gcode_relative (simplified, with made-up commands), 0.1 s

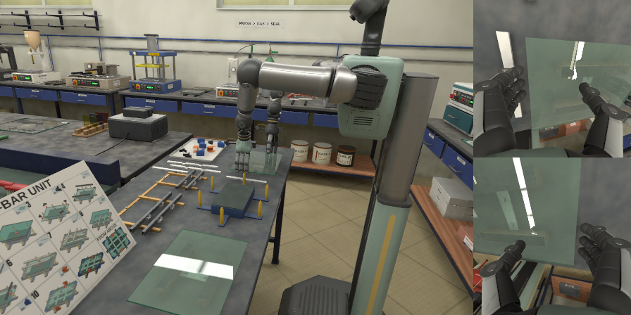R 443 -318 918, -2 26 -96, 4 -96 -26, 90, tips 0 -55 145, 23 53 147, 0 53 147, -23 53 147. L 516 -86 917, 1 -26 -97, 4 -97 26, 90, tips 0 55 145, 23 -53 147, 0 -53 147, -23 -52 147. Base. Camera 162 1193 1456, 28 -89 -36, -95 -31 3

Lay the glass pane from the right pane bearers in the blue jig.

T1 G91 G1 X0.0 Y2.9 Z-0.8 A0.0 B0.0 C0.0 S90.4
T2 G91 G1 X-0.2 Y-3.3 Z-0.9 A0.0 B0.0 C0.0 S90.2
